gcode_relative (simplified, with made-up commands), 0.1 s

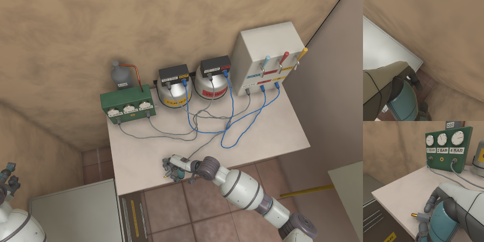R 560 -250 0, 2 58 -82, 100 -3 0, 16, tips 25 33 133, 26 83 136, 8 54 94. L 895 231 304, 68 -44 -58, 28 -58 77, 16, tips 24 -32 133, 25 -84 135, 9 -54 93. Base. Camera 363 -176 1243, 29 -23 -93, -63 -78 0

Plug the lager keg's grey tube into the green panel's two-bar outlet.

T1 G91 G1 X0.0 Y0.0 Z0.0 A0.0 B0.0 C0.0 S17.7
T1 M100 (middle) 1.1 -0.2 -0.6
